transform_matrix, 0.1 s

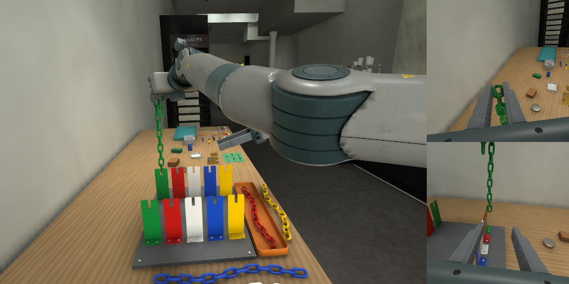R 935 64 195, 62 72 -32, 74 -67 -5, 56. L 1033 256 377, 93 -19 -32, -20 -98 0, 20. Camera 366 682 437, 68 -69 -27, -72 -70 -3
right matrix: 0.252 0.744 0.618 0.935 0.206 -0.666 0.717 0.064 0.946 -0.053 -0.321 0.195; gripper: 0.056
left matrix: 0.315 -0.199 0.928 1.033 -0.067 -0.980 -0.187 0.256 0.947 -0.004 -0.322 0.377; gripper: 0.020

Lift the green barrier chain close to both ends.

left matrix: 0.315 -0.199 0.928 1.028 -0.067 -0.980 -0.187 0.252 0.947 -0.003 -0.323 0.377; gripper: 0.014
